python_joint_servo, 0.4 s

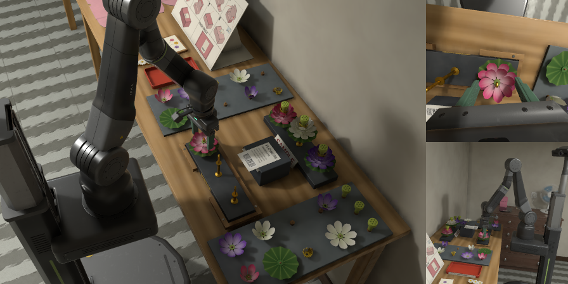R joints -28 31 116 0 33 12, 387 104 887, 0 0 -100, -29 96 0, 72. Torso joints 466. Base. Camera 65 -868 2060, 23 61 -76, 94 -34 0
arm.servo_j([-0.496, 0.545, 2.016, 0.004, 0.578, 0.201])
arm.gripper.move(0.072)
torso.move(0.466)
base.move(0.000, 0.000, 0.000)

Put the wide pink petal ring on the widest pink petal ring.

arm.servo_j([-0.497, 0.562, 2.021, 0.004, 0.555, 0.202])
arm.gripper.move(0.087)
